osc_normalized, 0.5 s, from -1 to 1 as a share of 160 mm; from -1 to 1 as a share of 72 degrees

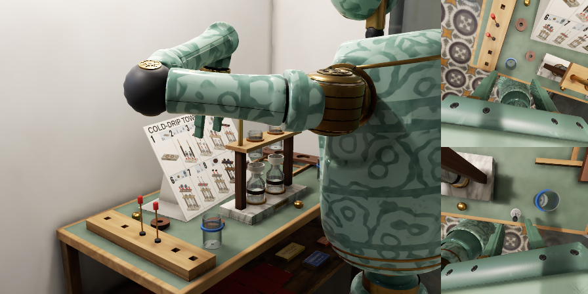R 312 -390 153, 17 4 -99, 25 -97 0, 40. L 419 136 307, 17 0 -99, 1 -100 1, 65. Base. Camera -215 984 564, 55 -79 -27, -82 -57 -2

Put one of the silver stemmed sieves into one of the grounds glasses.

[-0.006, -0.002, -0.143, 0.000, 0.000, 0.000, 0.28, 0.000, 0.000, 0.000, 0.000, 0.000, 0.000, -0.17, 0.000, 0.000, 0.000]
